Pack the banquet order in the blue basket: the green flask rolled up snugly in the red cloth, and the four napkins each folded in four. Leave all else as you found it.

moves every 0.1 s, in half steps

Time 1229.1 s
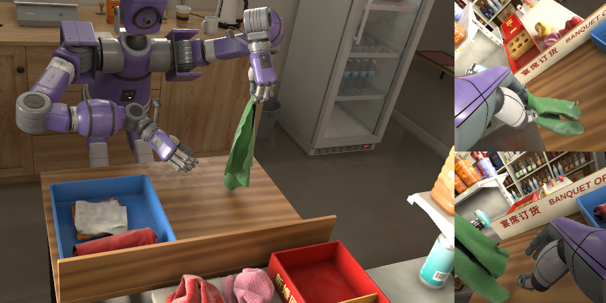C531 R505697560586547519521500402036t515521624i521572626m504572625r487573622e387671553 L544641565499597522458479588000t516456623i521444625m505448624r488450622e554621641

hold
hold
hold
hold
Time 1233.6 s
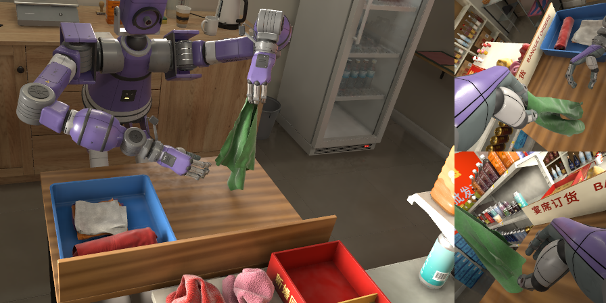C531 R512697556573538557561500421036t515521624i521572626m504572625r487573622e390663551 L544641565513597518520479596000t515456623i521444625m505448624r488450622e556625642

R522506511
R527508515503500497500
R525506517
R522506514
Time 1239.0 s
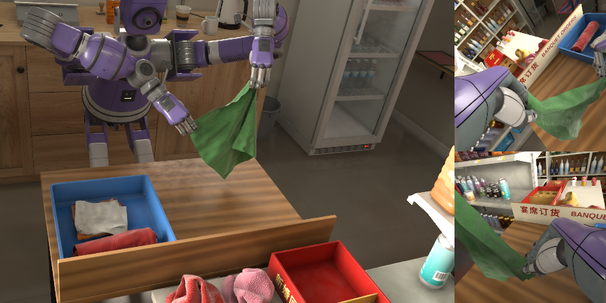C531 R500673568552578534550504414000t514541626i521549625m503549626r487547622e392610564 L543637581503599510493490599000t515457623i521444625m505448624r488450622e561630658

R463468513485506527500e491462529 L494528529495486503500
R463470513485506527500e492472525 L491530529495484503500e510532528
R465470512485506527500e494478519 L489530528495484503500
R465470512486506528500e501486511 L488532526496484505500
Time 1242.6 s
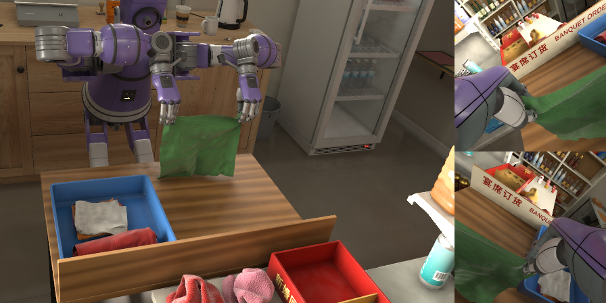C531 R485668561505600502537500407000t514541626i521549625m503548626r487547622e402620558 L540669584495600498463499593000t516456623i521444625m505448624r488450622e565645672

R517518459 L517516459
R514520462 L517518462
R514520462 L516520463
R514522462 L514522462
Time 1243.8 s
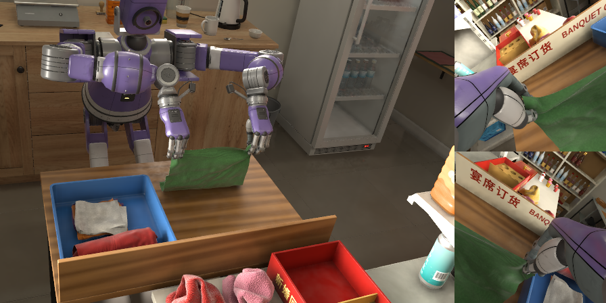C531 R494683539505600502538500407000t514541626i521549625m503548626r487547622e407631554 L549684561495600498463500593000t516456623i521444625m505448624r488450622e565647656

R513528464 L516528463
R514528462 L516528463
R516528463 L516528463
R516530463 L515530465
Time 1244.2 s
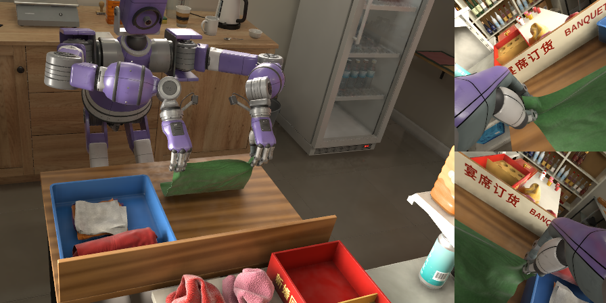C531 R497688531505600502537500407000t514541626i521549625m503548626r487547622e409636553 L552690553495600498463500593000t516456623i521444625m505448624r488450622e564649650

R515530465500500500500 L515530465
R512532468 L513532466
R511532472 L511532472
R510534477e508516499 L508534478
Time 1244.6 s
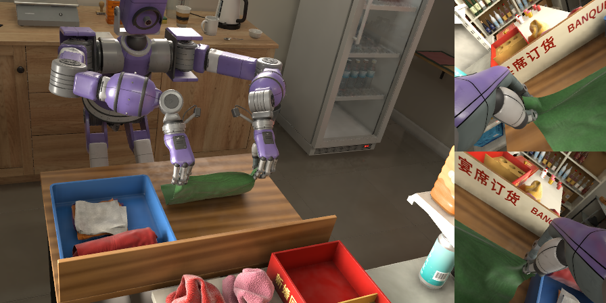C531 R500695524504600502538500407000t514541626i521549625m503548626r487547622e413641552 L555696546495600498463500593000t516456623i521444625m505448624r488450622e563651644

R507538482e511514499 L507538482
R505542485 L507542485e496510486
R504542490 L506542490
R504526493 L502524494
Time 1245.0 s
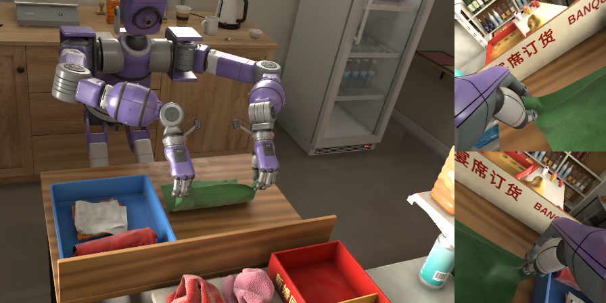C531 R501703521505600502538500407000t514541626i521549625m503548626r487547622e415644552 L556704543495600498463500593000t516456623i521444625m505448624r488450622e562654642

L500514500
hold
hold
hold
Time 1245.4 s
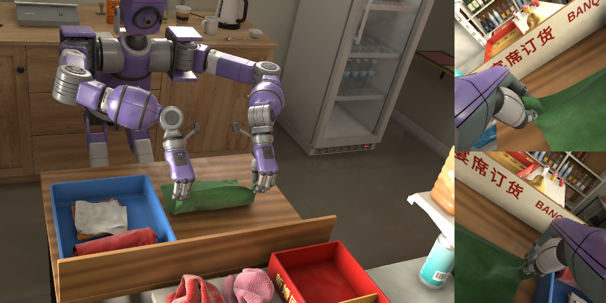C531 R502705521505600502538500407000t514541626i521549625m503548626r487547622e415645552 L556706543495600498463500593000t516456623i521444625m505448624r488450622e562654641

R490490523494500498500 L494486519494500498500
R483480547488502495500 L487474539488500495500
R479478558487502494500 L482472551487502494500
R480486557487502494500 L482480551488502495500
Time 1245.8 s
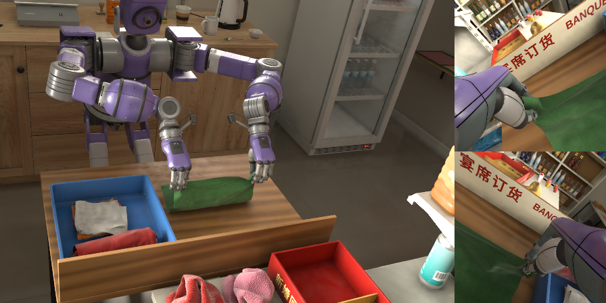C531 R498701530508599494536492407000t514541626i521549625m503548626r487547622e411643552 L554702551499600490464508593000t516456623i521444625m505448624r488450622e564654650

R481496552488502495500 L485492545488502495500
R482502551487502497500 L486500544487502497500
R482512551487502497500e500496500 L486514544487502497500
R484526552487502497500 L486526544488502495500
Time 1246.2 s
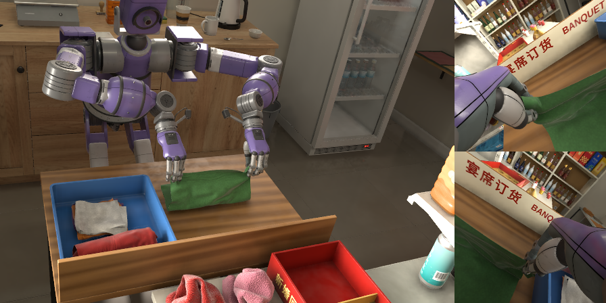C531 R495702540511598484535481408000t514541626i521549625m503548626r487547622e409642551 L551703559502598481465518592000t516456623i521444625m505448624r488450622e565655662

R484536549488502495500 L487536542488502495500
R483540547488502495500 L487540539488502495500
R485538542490502496500t503524491 L488540535488502495500
R488536538490502496500e524520503 L491536532490502496500
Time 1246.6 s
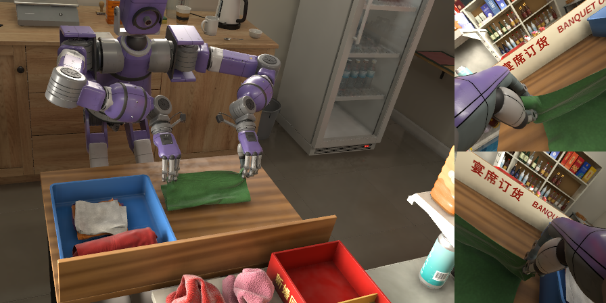C531 R492710549514596476533473409000t514540626i521549625m503548626r487547622e411647551 L549710567505596473467527590000t516456623i521444625m505448624r488450622e565658671

R491532532491502498500 L493532526491502498500e498502530
R491530529493502499500 L493530523493502499500
R492526525494502498500 L494524519493502499500
R492528525494502498500 L493530520494502498500
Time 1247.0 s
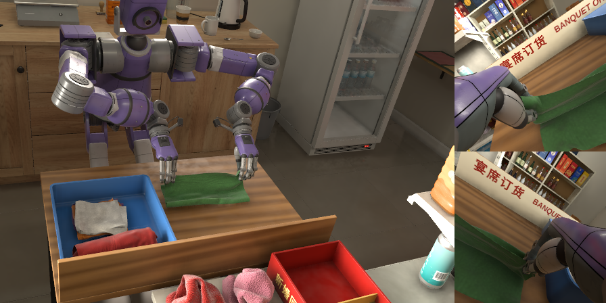C531 R490716554516594471531467411000t514540626i521548625m503548626r487547622e415651552 L547716571506594468469533589000t516456623i521444625m505448624r488450622e564659676

R493526523491500498500 L493526520493500496500
R492524525491500498500 L492524522493500496500
R490524521491500498500 L492522522491500498500
R490522521493500499500 L493520520491500498500
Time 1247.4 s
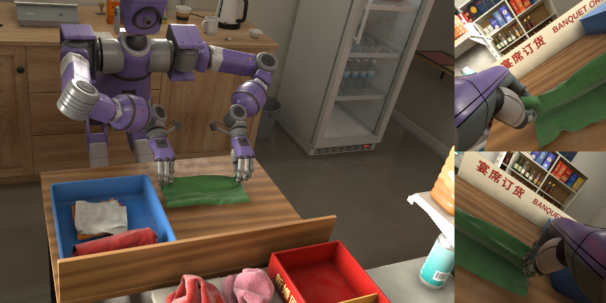C531 R488721559517592465530462413000t514540626i521548625m503548626r487547622e419656553 L546721575508592462470538587000t516456623i521444625m505448624r488450622e564660680

R491520519491500498500 L493520520493500496500
R493516518493500496500 L494518519494500498500
R497512513 L497512513496500499500
hold
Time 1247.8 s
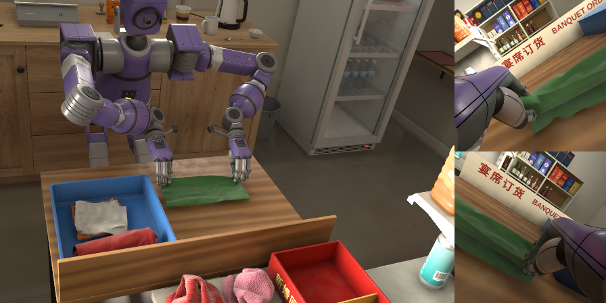C531 R487724562519590462530458414000t514540626i521548625m503548626r487547622e422660554 L545724579509590458470542586000t516456623i521444625m505448624r488450622e563661682

R500500500
hold
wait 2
Rt503523492r500501500 Li499509497
Rt502514495i499496498m501500498r500506501 Lt501496498i499504498m500498500r499495500
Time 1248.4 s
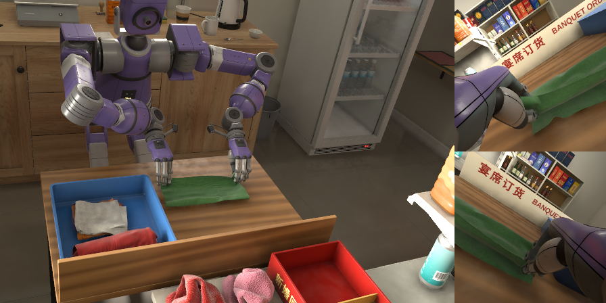C531 R487724562519591462530458414000t514540626i521548625m504548626r487547622e422660554 L545724578509591458470542586000t516456623i521444625m505448624r488450622e563661682

Rt501499498i500511502m500512500r500514501 Lt500509501i499495500m499490501r499488500
Rt501489498i500516500m500516500r500517500 Lt499516501i500489500m499486501r500486500
Rt501486499i500515500m500515500 Lt500518502i500488501m500488501r501491499
Ri500509499m500508500 Lt500510501i500493500r500492500
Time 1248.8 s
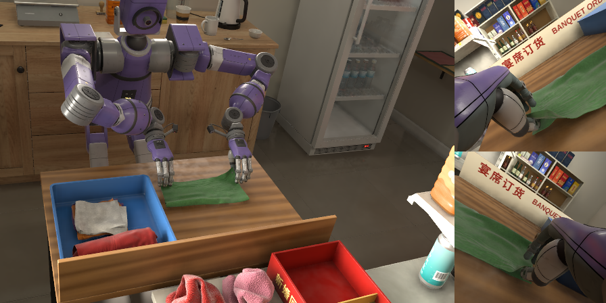C531 R487724562519591462530458414019t515530624i521565626m504565626r487564622e422660554 L545724578509591458470542586024t515472624i521433625m504434625r488436621e563661682

Rt500495501i500503500 Li500498500m500498500
Rt500499500r500501500
Ri500499500 Lr500499500
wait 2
R499498502 L497498503
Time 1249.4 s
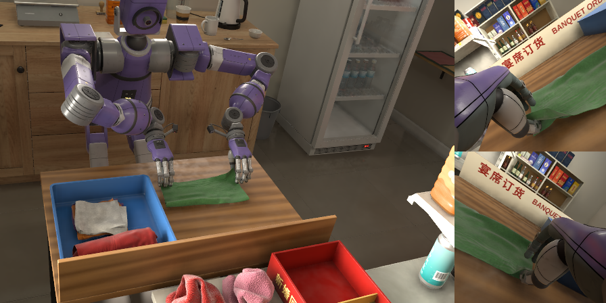C531 R487724562519591462530458414022t515528624i521565625m504566626r487566622e422660554 L545724578509591458470542586026t515474624i521433625m504433625r487432621e563661682

R497496503 L498496506
R498494506 L495492509
R498492509 L495490512
R498490509e509488502 L495488512
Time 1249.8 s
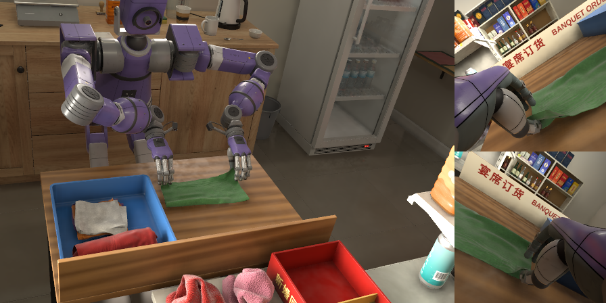C531 R487722563519591462530458414022t515528624i521565625m504566626r487566622e422660554 L544722580509591459470542586026t515474624i521433625m504433625r487432621e563660684

R496490507e504490501 L495488512
R496492507e503498503 L495490512
R498494506e502500501 L498494509
L499498504
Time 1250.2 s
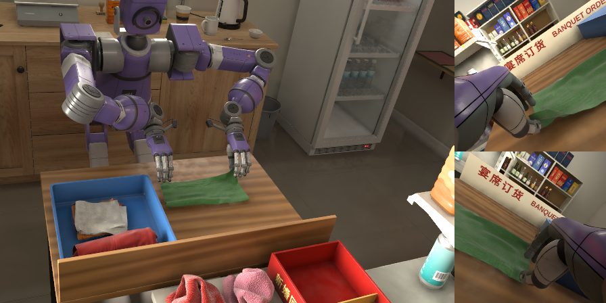C531 R486721564519591462530458414022t515528624i521565625m504566626r487566622e422658554 L543720583509591458470542586026t515474624i521433625m504433625r487432621e562659687

hold
hold
R499498502i500501500r500501500 L497498503t500501500i500499500m500499500r500499500
R500484506t500497500i500503500m500502500r500503500 L493492518
R502468507500498500500 L488482529502502501500
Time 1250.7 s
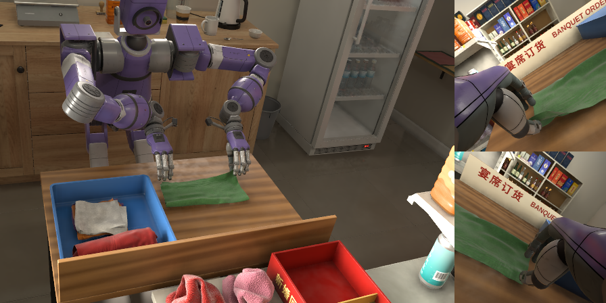C531 R486719565519591462530458414025t515527624i521567625m504567626r487568622e422658554 L542719585509591459470542586028t515475624i521432625m504432625r487431622e562658688

R509456502506488502500t500498500 L493470526507510501500
R515452495512478508500e464442490 L498462514514518502500
R525456490515472507500 L503462505516524503500
R532466488515468507500 L504466501516528503500
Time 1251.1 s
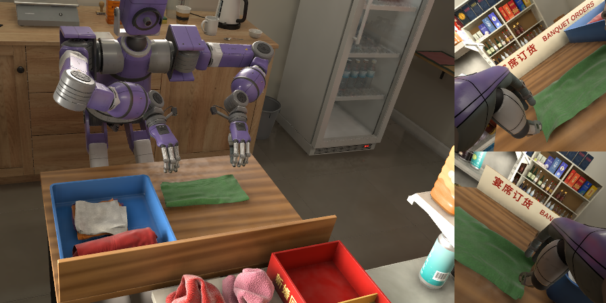C531 R490710565520594472544466417027t515525624i521568625m504568626r487569622e417649552 L542712588503594466481534592028t515475624i521432625m504432625r487431622e560655695

R539476486511466509500 L504476498513530501500
R540488487506464511500 L500486497510532495500
R543494487504464511500e490476499 L500494497507532492500
R547496485502464510500e497476503 L500494497507532492500e500494494
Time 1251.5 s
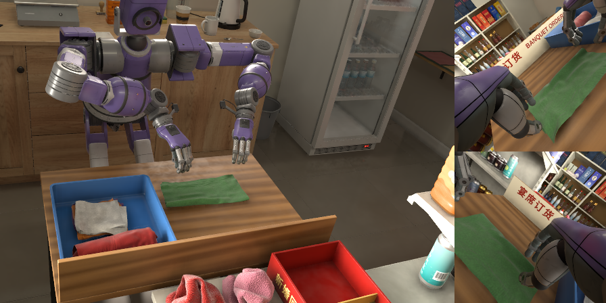C531 R498707562518597481566474430027t515525624i521568625m504568626r487569622e411643552 L542709588499596472504528596028t515475624i521432625m504432625r487431622e559653696

R551496486502464510500e506478505 L501496496507532492500e504498495
R553500488502466510500e513484506 L500496494507532492500e505504491
R554496486502466510500 L501496493507532492500
R556498488502464510500 L501498493508532491500
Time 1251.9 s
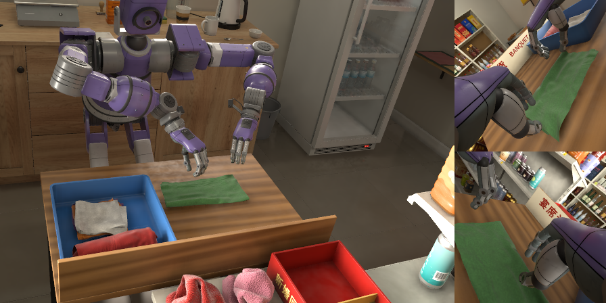C531 R509707560515598487584481449027t515525624i521568625m504568626r487569622e414639553 L542708587499597477527523594028t515475624i521432625m504432625r487431622e560654693

R556498488502464510500 L501498493507532492500
R556500490502466510500 L500498494507532492500
R555498492502466510500 L500498494507532492500
R553498493501466508500 L501498493507532492500
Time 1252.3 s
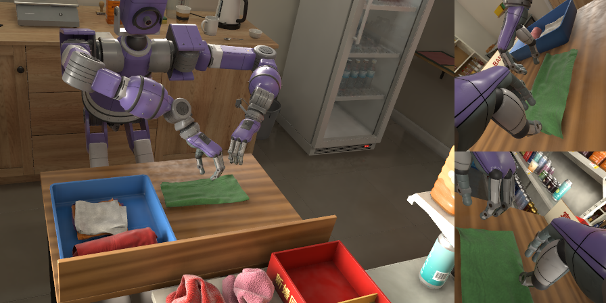C531 R521707558510599492595488471027t515525624i521568625m504568626r487569622e422635556 L542708585499598482548516586028t515475624i521432625m504432625r487431622e562655687

R552500495499466507500e544508514 L499500492505534494500
R551506496498466506500e542528510 L499504492504534493500
R549512498496468507500 L499508492502536494500
R549516498495468506500 L499512492502536494500
